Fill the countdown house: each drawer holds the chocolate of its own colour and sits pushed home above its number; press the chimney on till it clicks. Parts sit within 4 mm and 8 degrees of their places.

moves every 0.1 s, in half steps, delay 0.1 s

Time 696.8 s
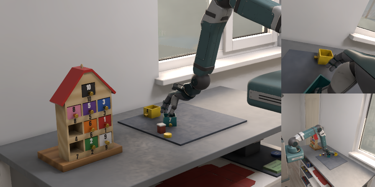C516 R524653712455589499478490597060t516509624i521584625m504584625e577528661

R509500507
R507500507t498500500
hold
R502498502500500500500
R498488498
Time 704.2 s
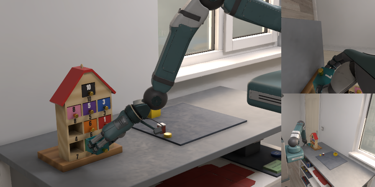C516 R464643595449571548432501427047t515515624i521577626m504577625e552524596

R458520498
R477506508500502502500
R489500507
hold
hold
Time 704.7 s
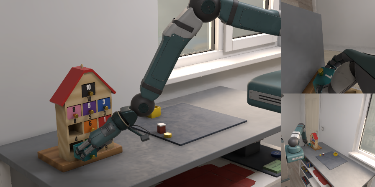C516 R455647595448571548432500427047t515515624i521577626m504577625e548533596

hold
R500498502498502500500
R495496506496504498500
R489496507494506495500
R489498507494504495500
R491498507498502498500
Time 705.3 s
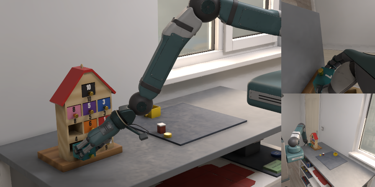C516 R454646596451573547430499429047t515515624i521577626m504577625e548533596

R493498507
R493500507
R493500509500502500500
R493500509
R493500509
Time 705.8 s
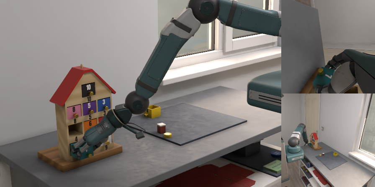C516 R452646598453574548428500430047t515515624i521577626m504577625e547534597

R493500509
R491500509502500502500
R491500509
R493500509500502500500
R493500507
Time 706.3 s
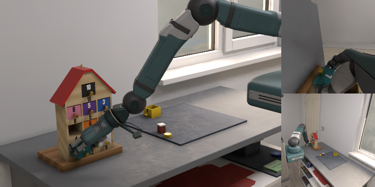C516 R450646600452573549428500430047t515515624i521577626m504577625e547535599

R493498507
R493498509
R493500509
R495500508500500502500
R498500504
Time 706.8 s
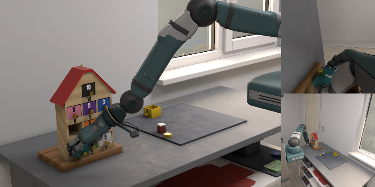C516 R448647602453573550427500431047t515515624i521577626m504577625e546537599

R500500502500500500500t500514498
hold
hold
Rt500508499i500495499m500497499
Rt500501500i500499500m500499500
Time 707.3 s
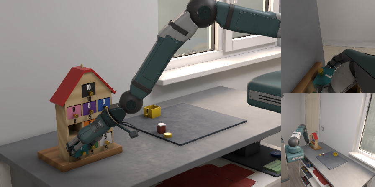C516 R447647603453573550427500431047t515515624i521577626m504578626e546537600

Rt500498500i500502500m500502500
Rt500496500i500504500m500504500
Rt500495500i500506500m500506500
Rm500504500
Rt500499500i500502500
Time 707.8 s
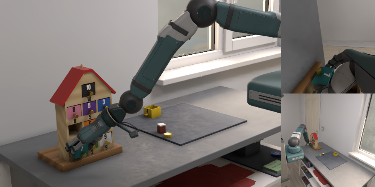C516 R447647603453573550427500431059t515510624i521583626m504583626e546537600

hold
R504500496
R511500487500498500500
R520498476498498500500
R531496471496498498500
R534496477489504493500
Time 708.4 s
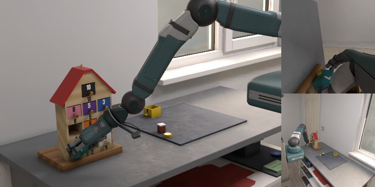C516 R451646599452573548428499430059t515510624i521584626m504584626e547534598

R529496493479516484500
R520494504476522482500
R513494513477524484500
R504494516483518488500
R495498516493510493500
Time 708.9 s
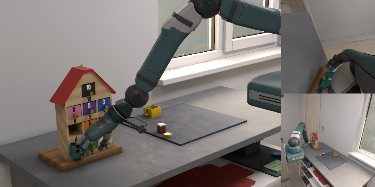C516 R457646598470586540418497443059t515510624i521584626m504584626e549529599

R489500513498504498500
R489500513500502500500
R489500515500502500500
R484500521500504500500
R482500522
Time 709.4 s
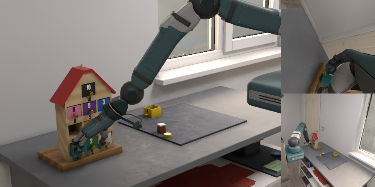C516 R454646602473588539416498447059t515510624i521584626m504584626e548531601

R484498517
R493500509500502500500
hold
R500500502
hold
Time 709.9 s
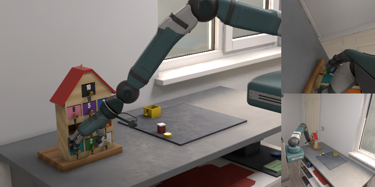C516 R452646605474588540415498448059t515510624i521584626m504584626e548533602

hold
R515498491t500505500i500495500m500495500
R536496485496502500500
R565490496488512497500t500501500i500499500m500499500
R589486516480522494500t500505500i500498500m500498500
R601484538476532494500t500499500i500499500m500499500
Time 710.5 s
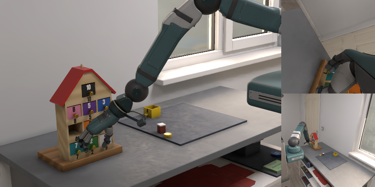C516 R465644605478591535410496456051t515514624i521580626m504580626e551524602

R602482552474538494500t500504499i500496499m500497499
R599482560473542491500t500500499i500499500m500499500
R598484568473544491500t500501500
R593486575473548493500t500499500
R585488582472552495500
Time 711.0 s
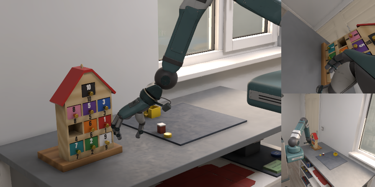C516 R492640620493598516400494495047t515516624i521578626m504578626e561509611

R578492590474554496500
R571494597474554496500
R561498602474556498500
R552502609476558498500
R543506615478558500500
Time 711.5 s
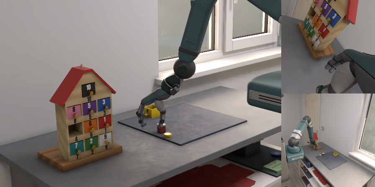C516 R510639643498600493411501546048t515515624i521578626m504578626e569505625

R537508618478558502500
R533512618480556502500
R533516616482552502500
R529522599484544502500
R523524578488536503500
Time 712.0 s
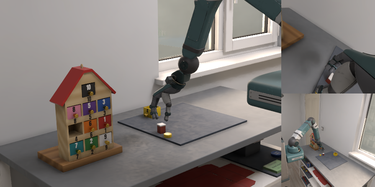C516 R517642669489597478440511579048t515515624i521578626m504578626e572507637

R515522550494522501500
R510520525498510502500
R505512511
R501504506
hold
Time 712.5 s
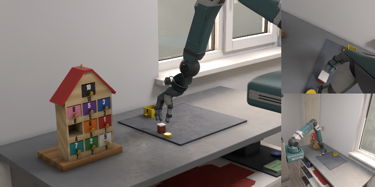C516 R519646677485596476452514586048t515515624i521578626m504578626e573513644

hold
R493508507
R487518513
R489534509
R493542505
